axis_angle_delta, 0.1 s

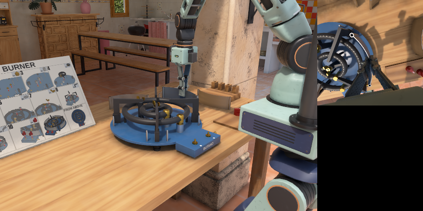R 453 51 124, 0 0 -100, 13 -99 0, 3. Base. Camera -341 820 462, 73 -59 -34, -63 -78 0

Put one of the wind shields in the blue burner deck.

position: 0.0 0.0 -1.0; gripper: 0.0
base: 0.0 0.0 0.0
